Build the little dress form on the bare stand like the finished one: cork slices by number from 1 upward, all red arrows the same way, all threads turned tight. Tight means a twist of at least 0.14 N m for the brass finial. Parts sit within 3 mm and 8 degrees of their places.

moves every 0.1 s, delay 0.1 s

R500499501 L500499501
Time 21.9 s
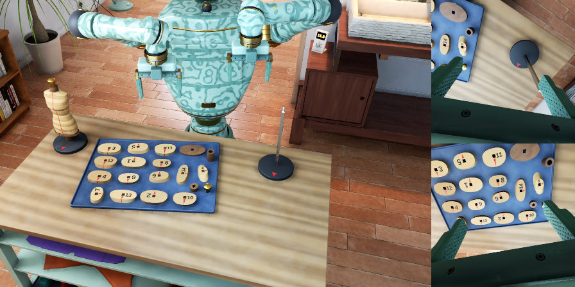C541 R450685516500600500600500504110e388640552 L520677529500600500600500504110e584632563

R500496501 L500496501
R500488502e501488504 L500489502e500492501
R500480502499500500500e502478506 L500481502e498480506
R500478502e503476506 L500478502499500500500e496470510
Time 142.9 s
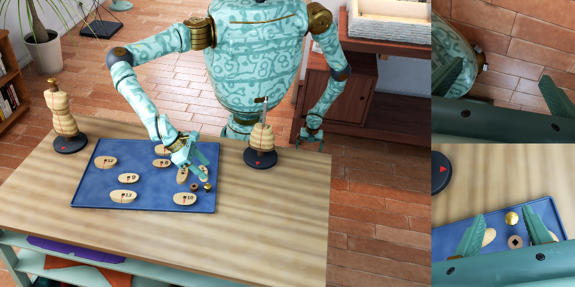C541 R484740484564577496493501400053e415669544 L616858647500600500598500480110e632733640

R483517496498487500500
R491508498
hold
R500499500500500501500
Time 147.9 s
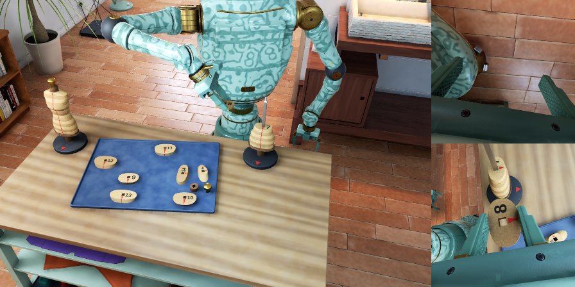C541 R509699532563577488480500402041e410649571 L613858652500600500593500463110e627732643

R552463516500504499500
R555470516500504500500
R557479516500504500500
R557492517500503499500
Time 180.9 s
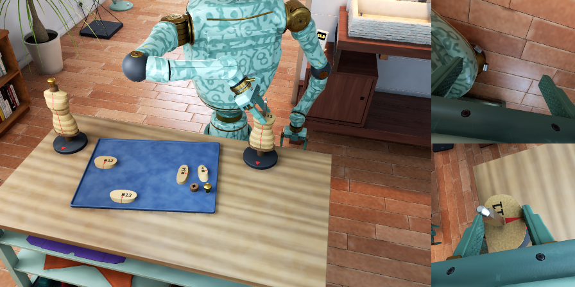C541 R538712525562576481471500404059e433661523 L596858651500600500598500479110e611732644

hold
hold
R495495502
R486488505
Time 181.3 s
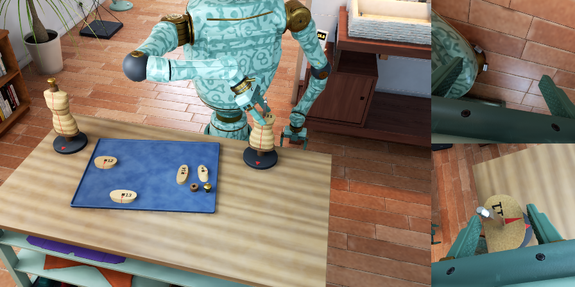C541 R537712525561577481471500404066e432661524 L596858651500600500598500479110e611732644

R471484504501502501500
R456484499501506503500
R446493489502510505505
R442506478504515508500
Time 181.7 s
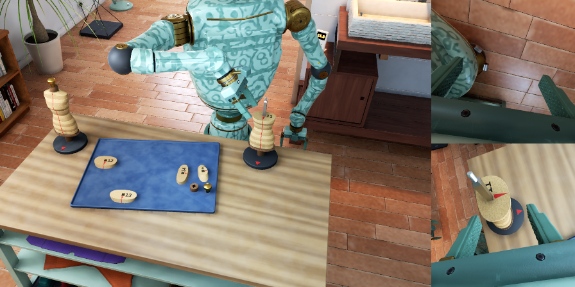C541 R519706523557579477463500407071e416657531 L596858651500600500598500479110e611732644

R440516472505518510503e464499524
R439518471506520510500e469501524
R437518476506520510504e471505525
R434519483507520510500e470506528
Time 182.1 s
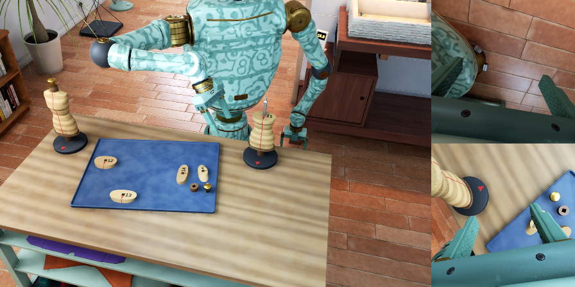C541 R493713512537588471438500421078e401659542 L596858651500600500598500479110e612732644

R433519489508521509503e471506530
R433519495508521508500
R433519500509520508504
R433519505510520507500
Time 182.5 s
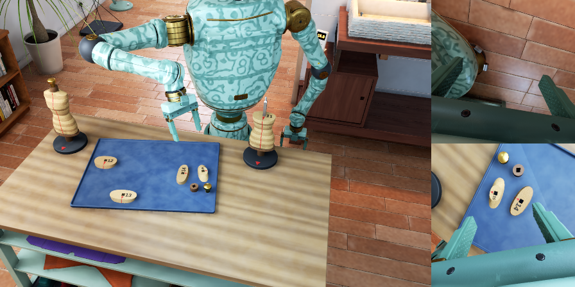C541 R467721509521594473420501441085e392661553 L596858651500600500598500479110e612732644

R433519508510520506503
R433519511510519506500
R434518513511519505503
R435518513511519504500
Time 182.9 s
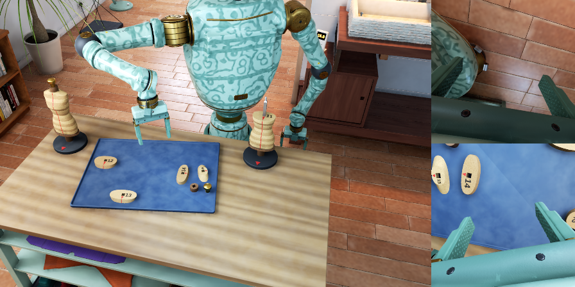C541 R438729513507598484406501466091e383667569 L596858651500600500598500479110e612732644

R436519512510519503500
R437521510509519502500e496507525
R441526507507517502500e497507517
R447531502504514501500e499504509
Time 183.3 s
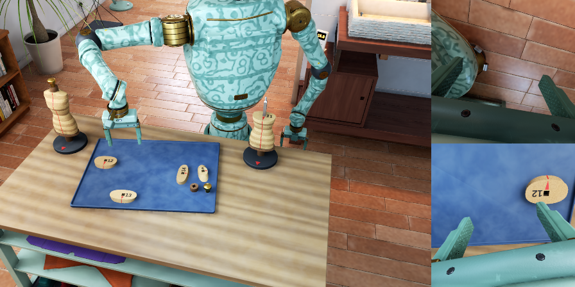C541 R410737518501600497400501494091e379670583 L596858651500600500598500479110e612732644

R457529499502511501503e500502503
R470522499501508501500e500502500
R482513499500504501500
R492505499
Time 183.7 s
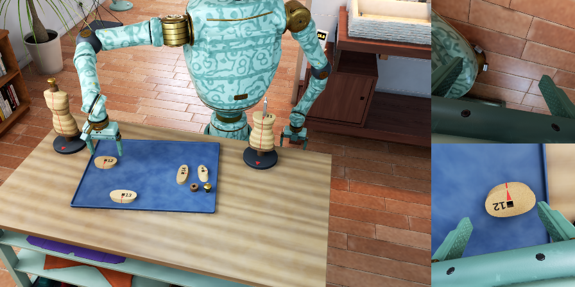C541 R393749518501600500400501509094e379672585 L596858651500600500598500479110e612733644

R498501500
hold
hold
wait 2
R499507501500501500500
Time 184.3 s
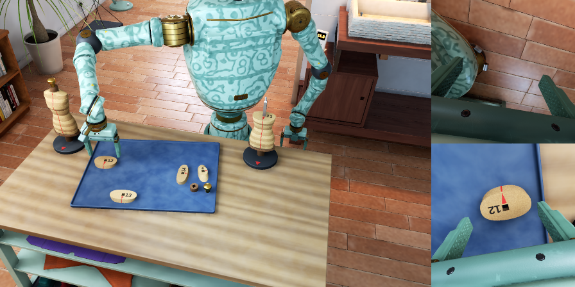C541 R393749518500600500400500509094e379672585 L596858651500600500598500479110e612733644

R499514502500501500497
R499516501
R499515500
R500513500
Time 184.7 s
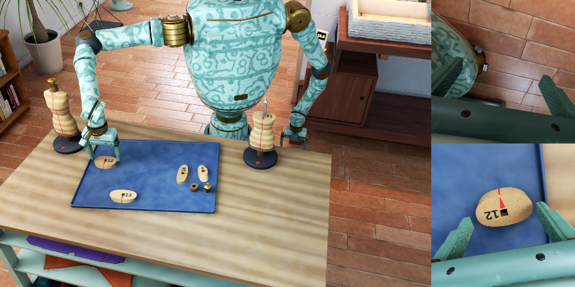C541 R392755518500600500400500510091e379672584 L596858651500600500598500479110e612733644

R500511500
R500506500
R500502500
hold
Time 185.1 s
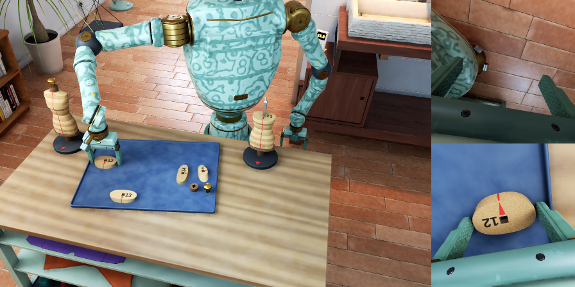C541 R392759518500600500400500510091e379671581 L596858651500600500598500479110e612733644

R500500500500500500485
hold
hold
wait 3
R500488501
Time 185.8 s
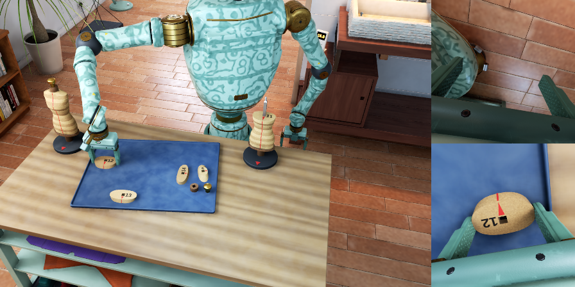C541 R392759518500600500400500510082e379671581 L596858651500600500598500479110e612733644

R501474501
R506461502
R516453502
R532455504500501500500
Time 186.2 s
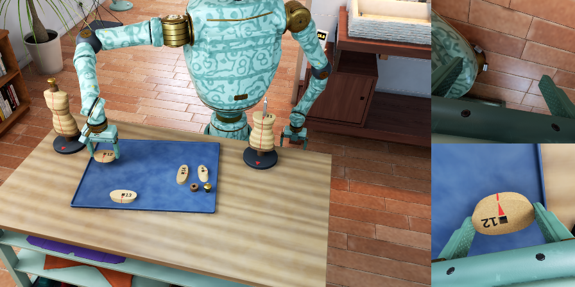C541 R394749519500600500400500510082e378671586 L596858651500600500598500479110e612733644

R546462507501502500500
R554467508501503500500
R556469508
R557470508501502499500
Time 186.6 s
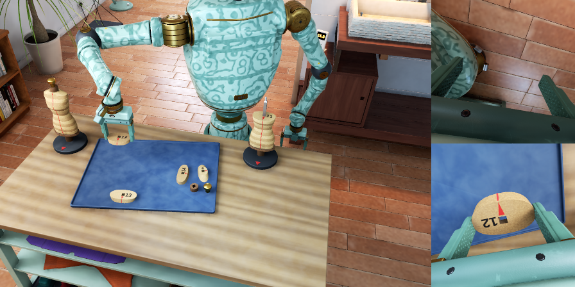C541 R412731521499600499401500513082e379669585 L596858651500600500598500479110e612733644

R557471507501503499500
R557471507501503500500
R557470508500502500500
R557470508500502500500e521481455 Le499500500
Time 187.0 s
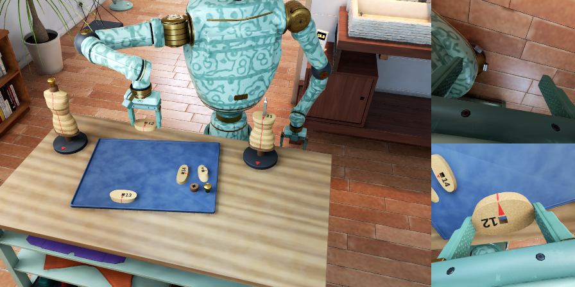C541 R436718524499600500401500517082e382666571 L596858651500600500598500479110e612733644

R557470508501502499500
R556469507501502499500
R557470508501502500500
R557470508500503500500
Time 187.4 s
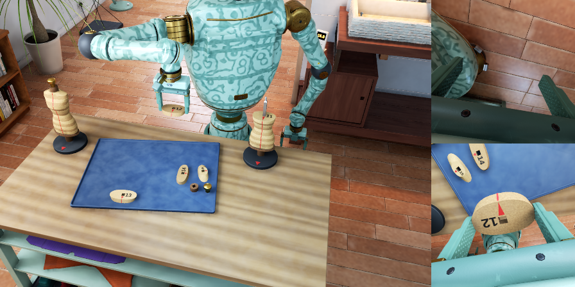C541 R461705527500600500402500520082e394657551 L596858651500600500598500479110e612732644

R557470508500503499500
R557471508e553476468
R558472508500502499500e555474474
R560477508500503499500e558479478
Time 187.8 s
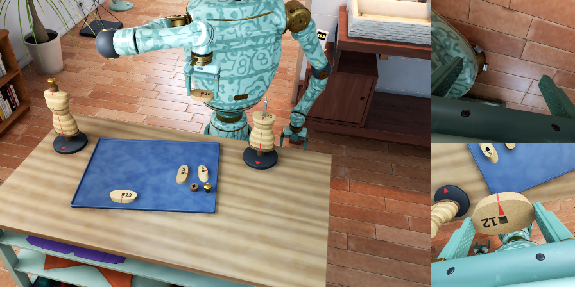C541 R489690530499600500403499524082e421644531 L596858651500600500598500479110e612732644

R562484508e563486481
R563495508500502499500
R563505508
R560510508500501499500
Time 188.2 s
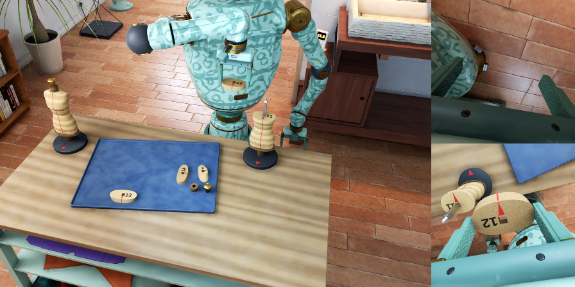C541 R516686534499600500404500527082e449640525 L596858651500600500598500479110e611732644

R554512507
R541510506500501499500
R527507504
R514504502
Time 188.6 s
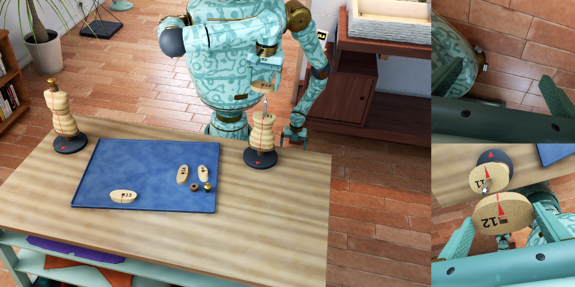C541 R537690536500600500404500528082e467641525 L596858651500600500598500479110e611732644

hold
hold
hold
R497500489
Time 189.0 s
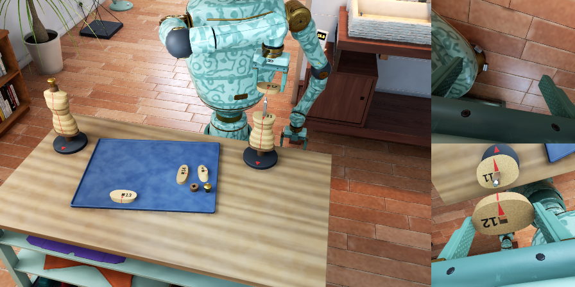C541 R539691536500600500404500528082e468642525 L596858651500600500598500479110e611732644

R494500479
R493500477
R494499480
R497499489
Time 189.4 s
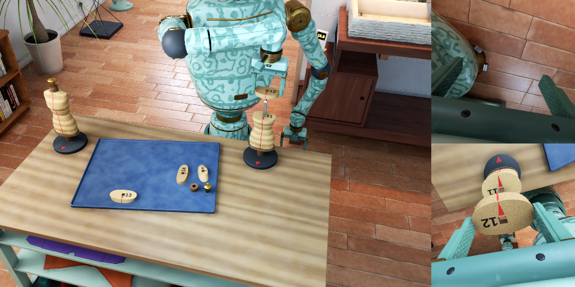C541 R536691527500600500404500528082e464642524 L596858651500600500598500479110e611732644

R499500497
R500500500
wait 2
R500501501
R500504501
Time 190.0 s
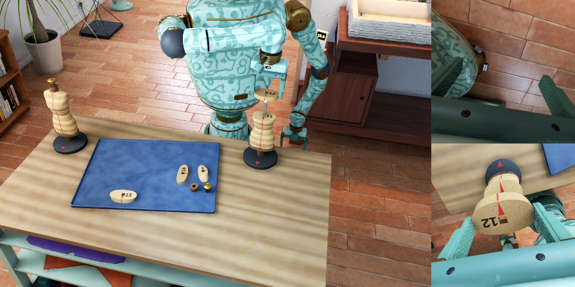C541 R536691526500600500404500528082e464642524 L596858651500600500598500479110e611732644

R500508500
R500511500
R499512500
R499513500
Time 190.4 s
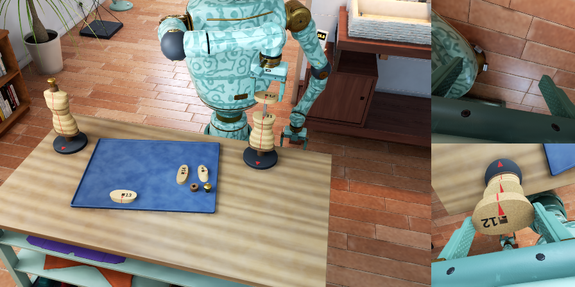C541 R536695526500600500404500528082e464645523 L596858651500600500598500479110e611732644

R500517500
R500523500
R500526500
R500524500
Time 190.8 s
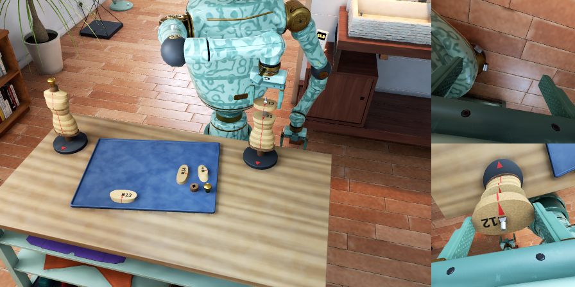C541 R536702526500600500404500528082e464649522 L596858651500600500598500479110e611732644

R500518500
R500512500
hold
R500501500
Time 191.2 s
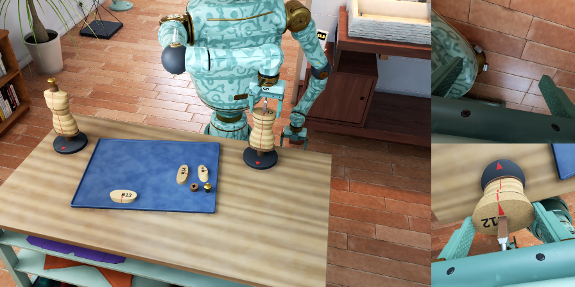C541 R536711526500600500404500528082e464654521 L596858651500600500598500479110e611732644

hold
hold
R500500500500500500513
hold
hold
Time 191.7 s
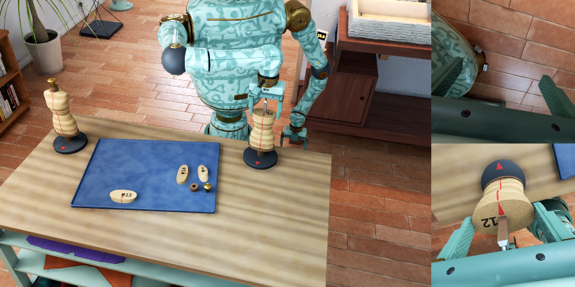C541 R536711526500600500404500528095e464654521 L596858651500600500598500479110e611732644

R500499501
R500493501
R500481501
R500466500
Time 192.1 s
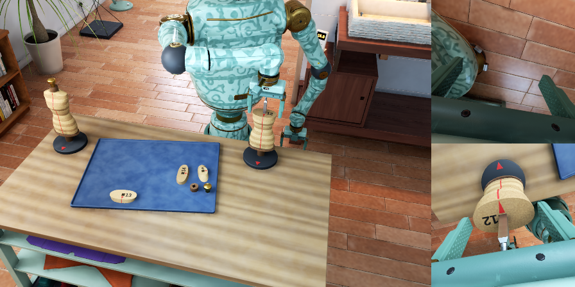C541 R536707526500600500404500528095e464652521 L596858651500600500598500479110e611732644

R499451500
R487453496
R466469487
R449489479501499500500
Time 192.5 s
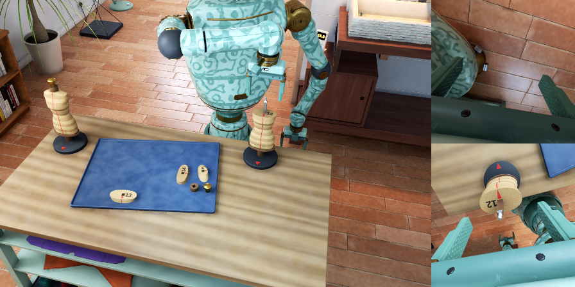C541 R530689524500600500404500528095e457641524 L596858651500600500598500479110e611732644

R442507476
R442518476500498500500
R445524477500497501500
R445527477500497501503
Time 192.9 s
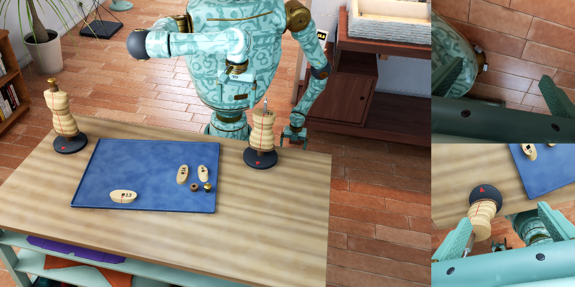C541 R507694514501600500403501526095e438643525 L596858651500600500598500479110e611732644

R445528477500497501500
R445528478500497500500
R445527478499497500500
R445527477499498501504
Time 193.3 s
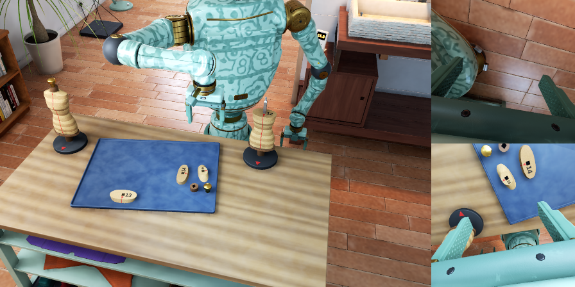C541 R483706504501600501402501521097e418651531 L596858651500600500598500479110e611732644

R446527477500498501500
R447527477500497500500
R446526477499497500500
R445526477499497501500
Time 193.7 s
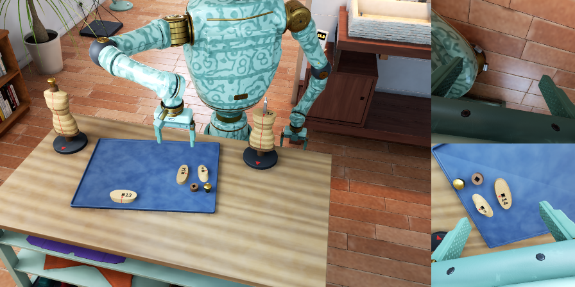C541 R456720493501600501401501516099e402659542 L596858651500600500598500479110e611732644

R446527477499497501500
R447529477499498500503
R449531477499498500500
R453534479499498501500
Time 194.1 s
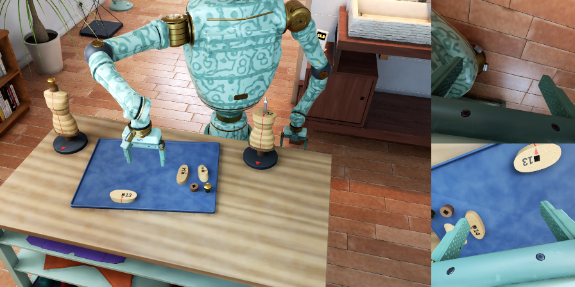C541 R434731484501600500401501513102e398663545 L596858651500600500598500479110e611732644

R460538482499498501500
R469535486
R479526490499499500500
R489515494
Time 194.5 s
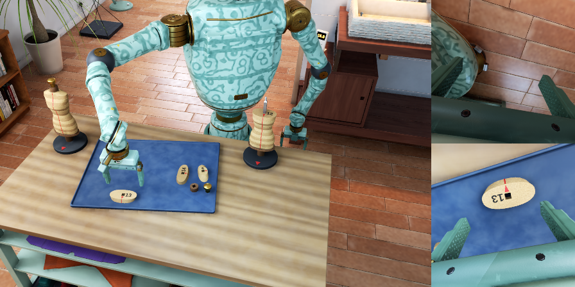C541 R417748477500600500400500510102e399670544 L596858651500600500598500479110e611732644

R497506497
hold
hold
hold
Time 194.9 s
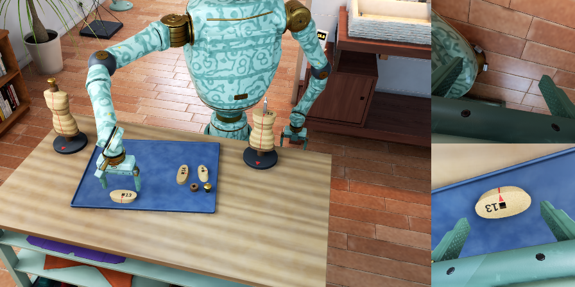C541 R416749477500600500400500509102e400671543 L596858651500600500598500479110e611732644

hold
R500506499
R500514498
R500517498
R500515499500501500500
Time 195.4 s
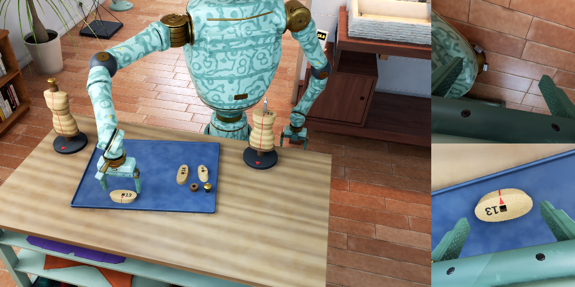C541 R416754476500600500400500509102e401673542 L596858651500600500598500479110e611732644

R500514500
R500512500
R500506501
hold
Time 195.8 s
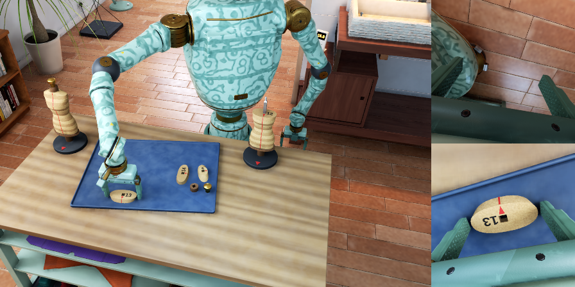C541 R416759476500600500401500510102e403675541 L596858651500600500598500479110e611732644

hold
R500500500500500500483
hold
hold
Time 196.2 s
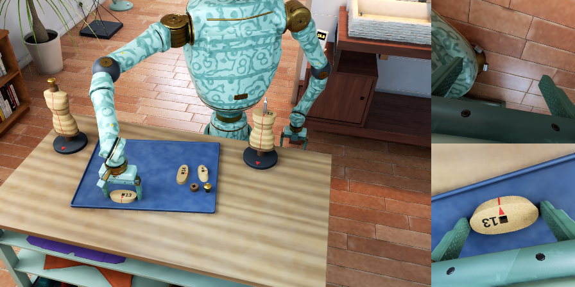C541 R416759476500600500401500510090e403675541 L596858651500600500598500479110e611732644

hold
hold
R500500500500500500495
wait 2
R500488501
R501474501
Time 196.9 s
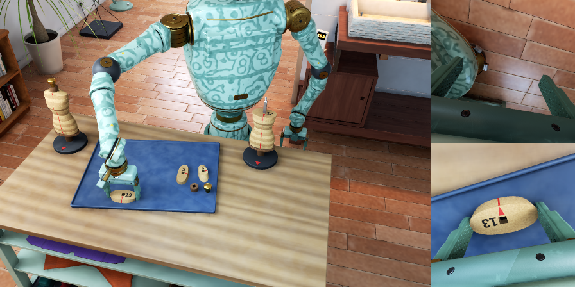C541 R416759476500600500401500510089e403675541 L596858651500600500598500479110e611732644

R506460503e492480505
R514452507
R527453513501501500500
R540459518501502500500
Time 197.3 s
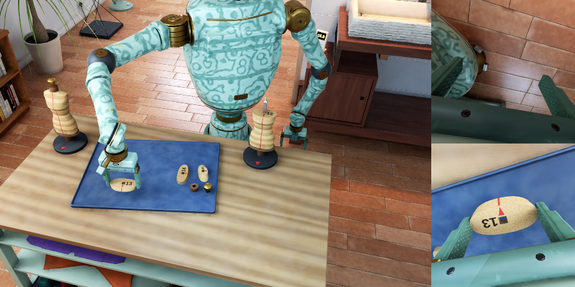C541 R419744477500600499401500510089e399668544 L596858651500600500598500479110e612732644

R548464521501503500500
R550467522501503500500
R551467522501503500500
R551467522
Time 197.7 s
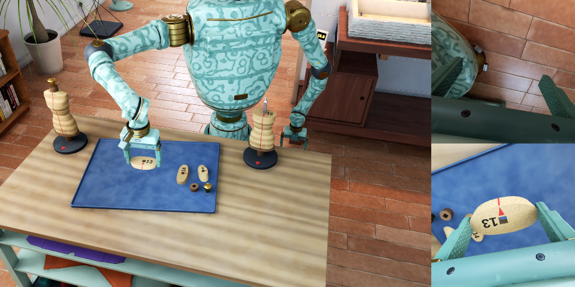C541 R438727485500600499401500514089e398662545 L596858651500600500598500479110e612732644

R551467522501502499500
R551467523501503499500e517482486
R551467523501503500500
R551467522500502500500
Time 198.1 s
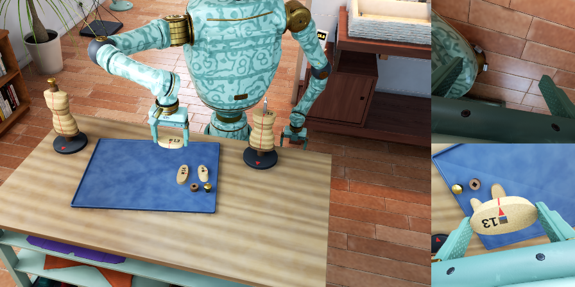C541 R461713495500600500402500518089e404656540 L596858651500600500598500479110e612732644

R551467522500502500500
R551468522501503500500
R550468522
R550468522500502499500
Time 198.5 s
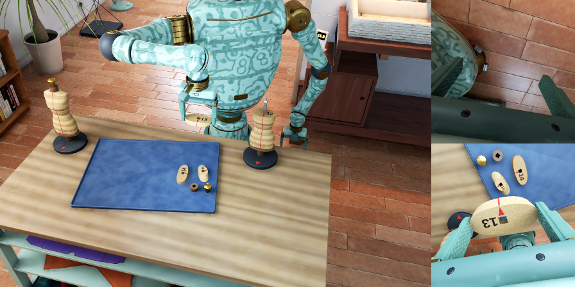C541 R483698504499600500402499522089e417648532 L596858651500600500598500479110e612732644

R552472522500503499500
R554478523501503500500
R555489524500502500500
R556499524500501499500
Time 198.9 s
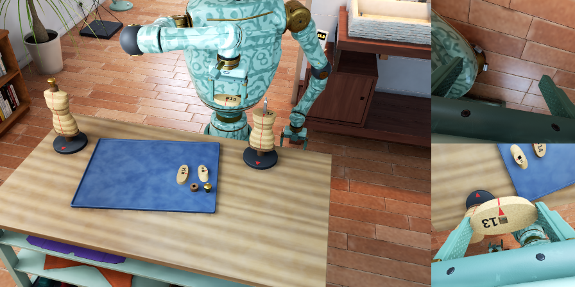C541 R510685515499600500404499526089e442639526 L596858651500600500598500479110e612732644

R553508523500501499500
R547513520500501499500
R536512515500501499500
R523508510
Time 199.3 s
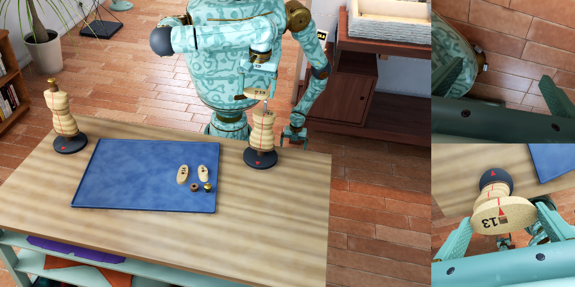C541 R530688524499600500404499528089e458641524 L596858651500600500598500479110e612732644

R511504504
R503501501
hold
hold
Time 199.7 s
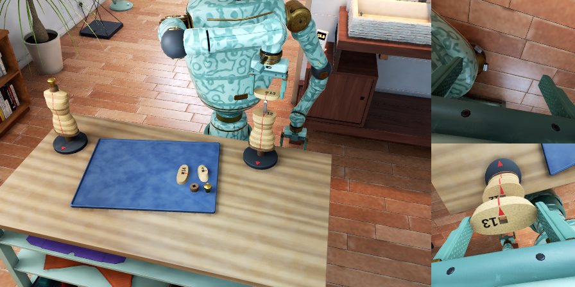C541 R536691526500600500404500528089e464642524 L596858651500600500598500479110e612732644

R499502500
R498504499
R499508499
R500512500
